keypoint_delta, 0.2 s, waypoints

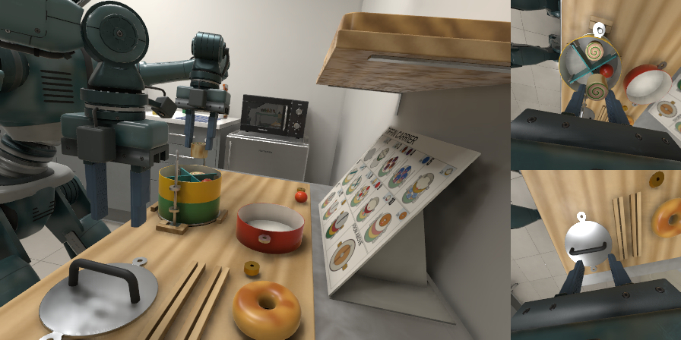R -158 165 336, 1 100 0, 99 -1 -17, 44. L -115 121 629, -2 99 -16, 98 -1 -18, 37. Base. Camera 1127, 3 26 97, 99 -11 0

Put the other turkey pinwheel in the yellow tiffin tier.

R500500500 L481519469496500499505500497 B500500500
